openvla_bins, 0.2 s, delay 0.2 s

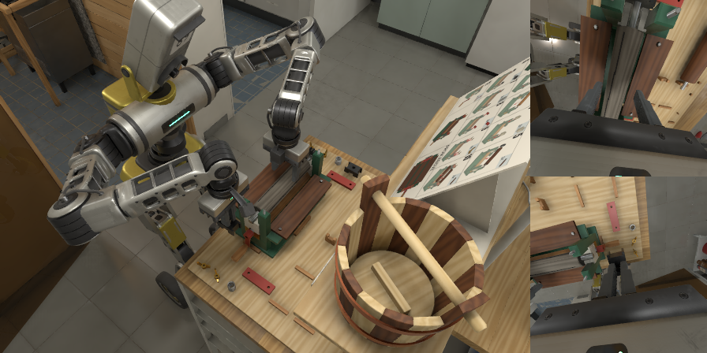R -85 97 923, 2 61 79, -61 63 -48, 9. L 54 -15 1073, 2 62 79, 79 47 -39, 57. Base. Camera 1932, -2 -62 -79

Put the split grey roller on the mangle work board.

128 128 128 128 128 128 1 129 140 143 128 128 128 131 128 128 128
